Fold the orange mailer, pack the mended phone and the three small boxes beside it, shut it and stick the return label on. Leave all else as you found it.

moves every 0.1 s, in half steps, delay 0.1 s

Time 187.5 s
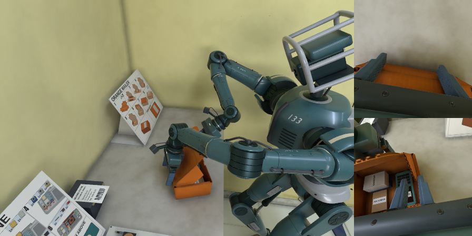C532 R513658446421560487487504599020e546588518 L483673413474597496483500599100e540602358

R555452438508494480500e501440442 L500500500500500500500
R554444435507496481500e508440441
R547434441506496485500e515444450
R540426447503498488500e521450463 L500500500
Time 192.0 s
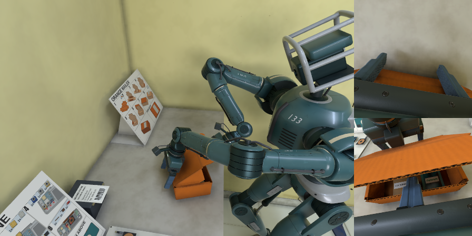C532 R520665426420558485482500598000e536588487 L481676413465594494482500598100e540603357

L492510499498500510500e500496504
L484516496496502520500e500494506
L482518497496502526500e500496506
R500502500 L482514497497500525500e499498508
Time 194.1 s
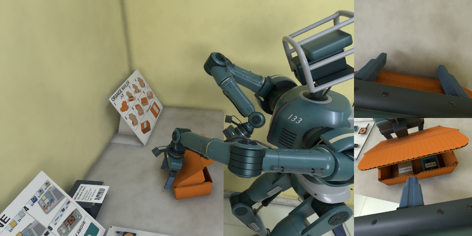C532 R535656425428568487482500598000e539582486 L481677412465594494483500599100e540602358

R503426499500500494500e531460542
R488438497
R480454496
R484476498
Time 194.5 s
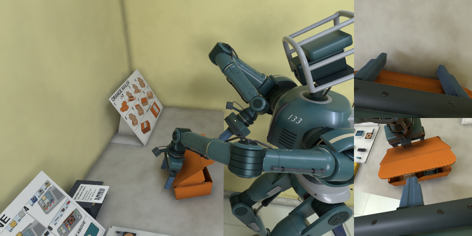C532 R534642424430571488482500598000e545574494 L481677412465593494483500599100e540602358

R494492500
hold
hold
R496514499500500506500
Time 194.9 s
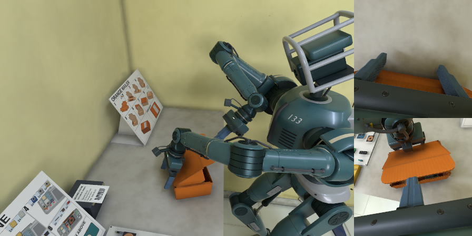C532 R533640424430571488482500598000e546573496 L481677412465593494483500599100e540602358

R492528499498500510500
R490530498498500510500
R488524497499500508500
R488518497500500506500
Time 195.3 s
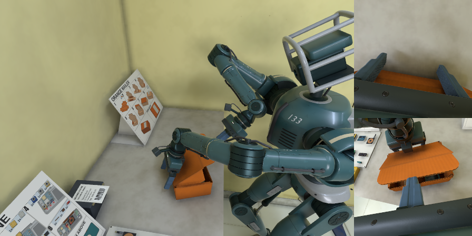C532 R531645424426566487482500598000e544575493 L481677412465593494483500599100e540602358

R488514497
R494518500499500502500
R498522499499500502500e493508486
R500528500499500504500e491510479
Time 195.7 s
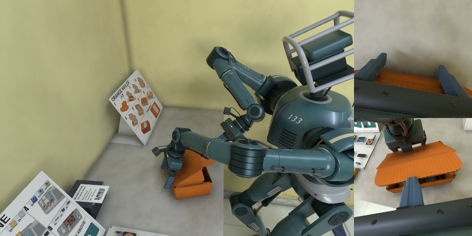C532 R530648424425564487482500598000e542577491 L481676412465593494483500599100e540602358

R497530501500500506500
R496532500500500506500
R494532500498500506500
R490532498499500504500
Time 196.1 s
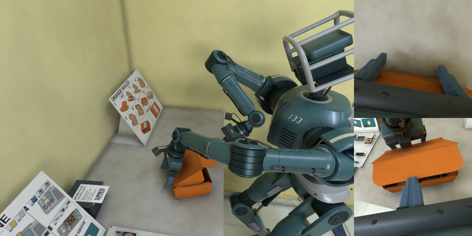C532 R530654424422561486482500598000e540580486 L481676412465593494483500599100e540602358

R487530499500502504500
R490518498
R494508500
hold
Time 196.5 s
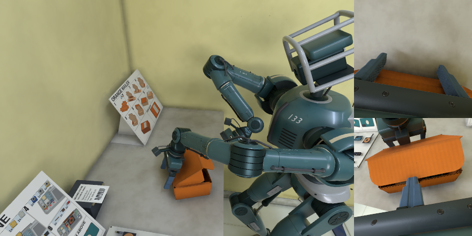C532 R529658423420559486483500598000e538584483 L481676412465593494483500599100e540602358

hold
R489512500499500502500
R482520497
R475524497499500502500e496512494
R474520496
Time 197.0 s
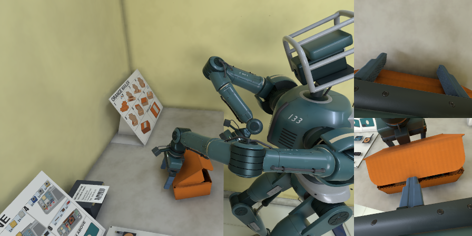C532 R528660423420558486482500598000e537586482 L481676412465593494483500599100e540602358

R472518495
R471514497
R471510497
R474506496
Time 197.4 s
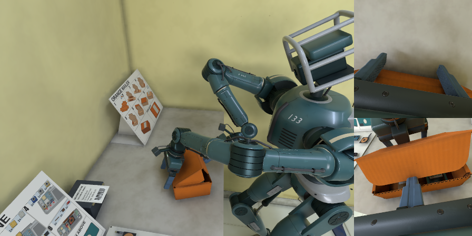C532 R523664422420558485482500598000e536588483 L481676412465593494483500599100e540602358

R481504499
hold
hold
R496498500
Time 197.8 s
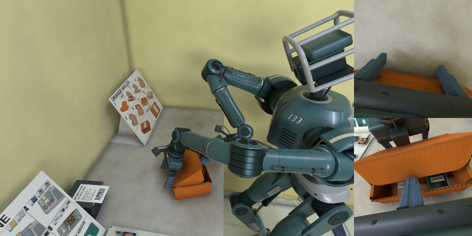C532 R520665422420558485482500598000e536589484 L481676412465594494483500599100e540602358

L500504500499500502500
L494510500498500510500
L486514499496502520500
L482520497495502524500
R496500500 L483522495495500524500
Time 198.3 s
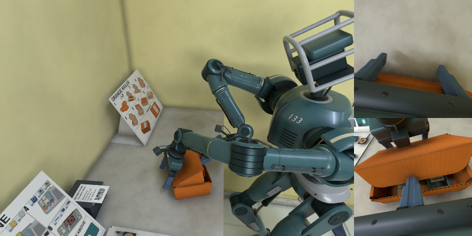C532 R520665422420558485482500598000e536589484 L479676412457590493484500599100e540601358

R498500499 L491520496498500516500
R501498498 L496518499
R503498499 L497518497498500506500
R504498500
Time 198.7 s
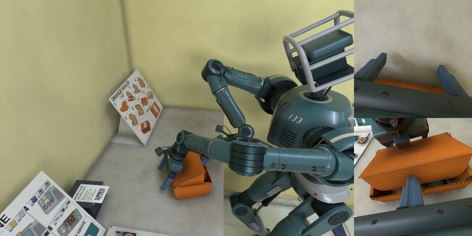C532 R521665422420558486482500598000e536589483 L477677412451587493484499599100e540601358

R504498500499502502500
R503498499
R501500498
L496510499
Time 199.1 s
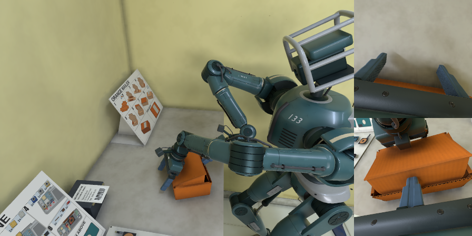C532 R522665422419557486483500599000e535589482 L477678412451587492483499599100e540601358

hold
hold
R509490514502498494500e508480518
R517476528503498486500e517464543
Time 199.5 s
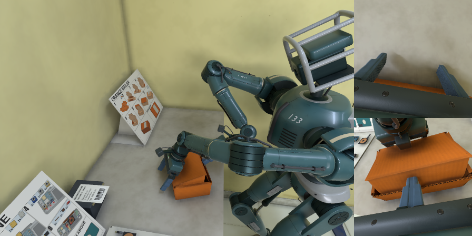C532 R523665422420558486483500599000e535590482 L477678412450586492484499599100e540601358

R504454523504500480500e527452562
R484442507505500476500e533450564
R463456496504500478500e525468551
R454486492503500482500e509494532
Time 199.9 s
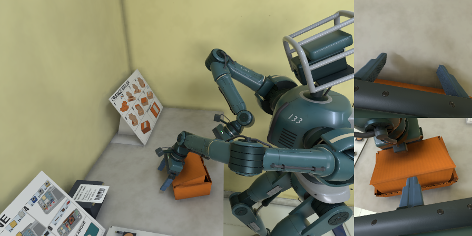C532 R521655425430570488482499598000e542579495 L477678412450586492484499599100e540601358

R464516494501500487500e496512511
R482534497 L499506497499500502500
R496538500 L499490497500498494500
R502534501 L500468496501498486500
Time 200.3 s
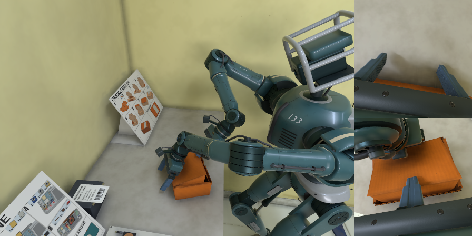C532 R516659425434574488482500598000e541582496 L477678412451587492484500599100e540601358

R506532500 L503442493502500477500
R504532500 L508432486504500474500
R502530501 L513424477505500470500
R502526501 L520424471505500470500
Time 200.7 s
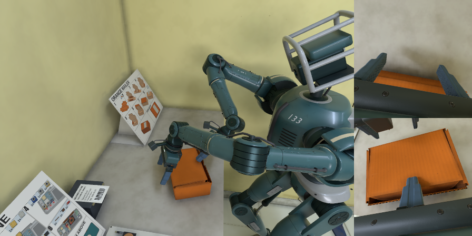C532 R517665425434574488482500598000e538586494 L478666410467594494483500599100e541598356

R502516501e497504490 L521434474503500475500
R502508501 L516452481503500482500
L509476488
hold
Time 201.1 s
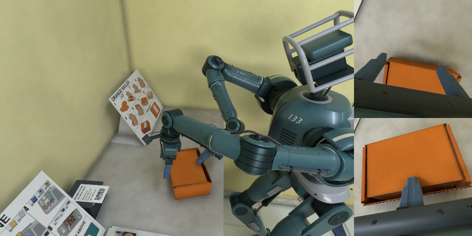C532 R517668425434574488482500598000e537588493 L482653405482598497483500599100e543593352

hold
hold
hold
R500476500 L484496492494510509460
R497452503501500496500 L465490480488522519460
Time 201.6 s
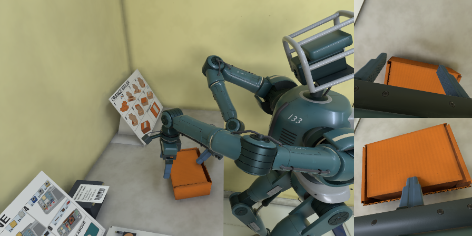C532 R517668425434574488482500598000e537588493 L482653404482598497484500599100e543593352

R482440512504500491500 L443482469483534528460
R464446525504500480500 L427480462478542534460
R449462538505500470500 L417482459476546538460
R437480546506500464500 L418488457476546540460e507496477
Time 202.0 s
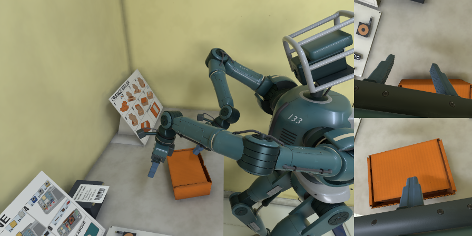C532 R512656428442581490482500598000e542582501 L469649398460591491509513599067e544592351

R433488549507502460500 L420494458478546541463
R434492552507502460500 L421500460478546539500
R435490550507500460500 L422510458476546538500
R435492550507500460500 L424512459476544538500
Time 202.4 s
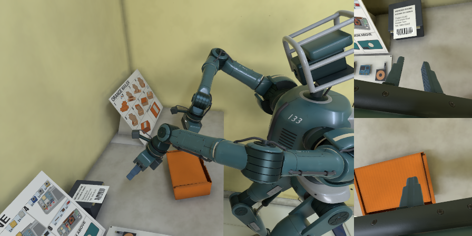C532 R498653439468595495484500599000e544584509 L452648389434575495534536587031e545593345

R444494543507500466500 L438514467483538532500
R457494533505500472500 L454510475489528523500
R476496518 L475506486492516514500
R491500507501500496500
